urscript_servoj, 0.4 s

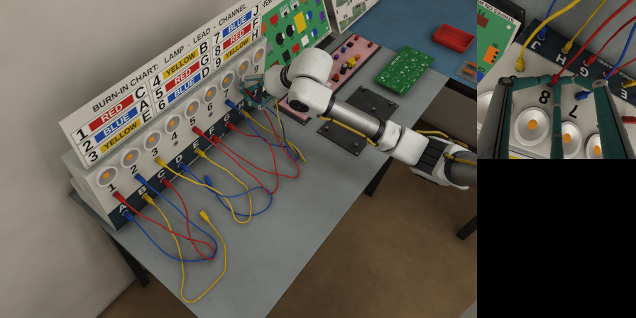R joints 22 36 -15 103 22 -74 -62, 703 -415 154, 68 -9 -73, 14 99 0, 6, tips 0 -16 199, 6 3 197, -3 4 197. Torso joints 451. Base. Camera 266 264 957, 32 -48 -82, -82 -57 1
servoj([0.3907, 0.6322, -0.2566, 1.7964, 0.3893, -1.2925, -1.0892])
rq_move(247)
set_thumb([0.000, -0.016, 0.199])
set_index([0.006, 0.003, 0.197])
set_middle([-0.003, 0.004, 0.197])
set_torso([0.451])
set_base([0.000, 0.000, 0.0000])

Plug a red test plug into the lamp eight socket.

servoj([0.3862, 0.6208, -0.2575, 1.7756, 0.3617, -1.2220, -1.0942])
rq_move(205)
set_thumb([0.000, 0.020, 0.183])
set_index([-0.019, -0.018, 0.181])
set_middle([0.019, -0.019, 0.181])
set_base([0.000, 0.000, 0.0002])
